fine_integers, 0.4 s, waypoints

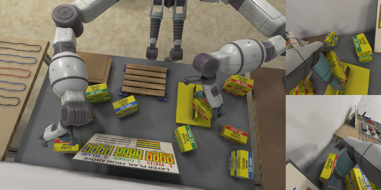R 983 -500 160, 25 3 -97, 8 -100 0, 119, tips 22 -23 147, 30 139 149, 6 139 149. L 757 163 160, 1 0 -100, -75 -66 -1, 119, tips 22 11 152, 30 -134 151, 6 -125 154. Camera 1075 -135 1037, -38 -2 -93, -6 100 1
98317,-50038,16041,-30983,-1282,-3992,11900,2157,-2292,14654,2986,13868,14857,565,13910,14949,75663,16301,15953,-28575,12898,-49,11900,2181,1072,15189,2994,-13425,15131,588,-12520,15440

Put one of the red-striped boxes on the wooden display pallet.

98329,-50059,16039,-30982,-1284,-4001,11900,2149,-2301,14651,2978,13949,14860,567,13926,14946,68070,2731,14938,-25738,18077,-6,10485,1878,-1231,15489,2890,-11123,15704,583,-11191,15495
